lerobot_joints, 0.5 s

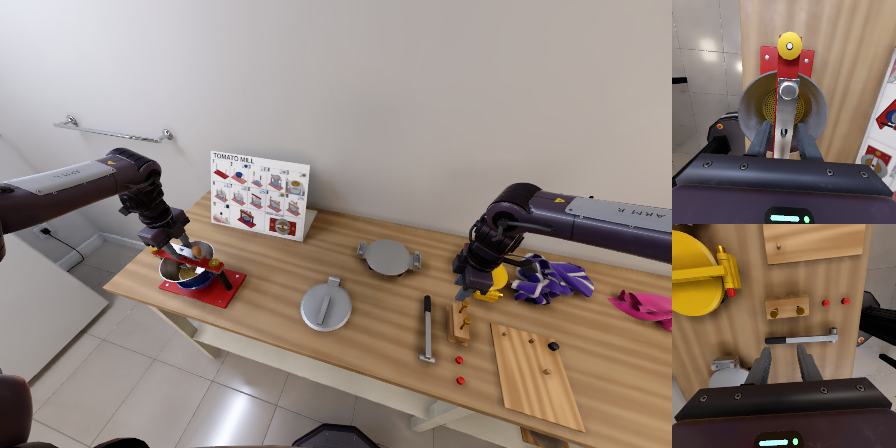R joints 108 51 -126 99 -66 7 58, 482 -292 172, -1 0 -100, -98 22 1, 36. L joints 102 51 -129 58 -68 21 -4, 549 497 178, 0 1 -100, 98 -21 0, 36. Torso joints 878. Base. Head 4 45. Camera 138 7 732, 71 5 -71, 7 -100 0
{"right_j1.pos": 107.7, "right_j2.pos": 51.3, "right_j3.pos": -126.4, "right_j4.pos": 99.1, "right_j5.pos": -66.4, "right_j6.pos": 7.5, "right_j7.pos": 58.3, "right_grip.pos": 33, "left_j1.pos": 102.3, "left_j2.pos": 51.0, "left_j3.pos": -129.2, "left_j4.pos": 58.0, "left_j5.pos": -68.2, "left_j6.pos": 21.3, "left_j7.pos": -3.8, "left_grip.pos": 32, "t1.pos": 878.3, "forward.pos": 0.0, "left.pos": 0.0, "turn_left.pos": 0.0, "pan.pos": 4.3, "tilt.pos": 44.7}

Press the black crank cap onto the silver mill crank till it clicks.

{"right_j1.pos": 107.5, "right_j2.pos": 53.8, "right_j3.pos": -127.3, "right_j4.pos": 98.9, "right_j5.pos": -65.8, "right_j6.pos": 6.7, "right_j7.pos": 55.6, "right_grip.pos": 33, "left_j1.pos": 105.3, "left_j2.pos": 51.9, "left_j3.pos": -129.0, "left_j4.pos": 59.4, "left_j5.pos": -71.0, "left_j6.pos": 21.0, "left_j7.pos": -4.4, "left_grip.pos": 32, "t1.pos": 878.4, "forward.pos": 0.1, "left.pos": -0.2, "turn_left.pos": 0.0, "pan.pos": 4.2, "tilt.pos": 44.7}
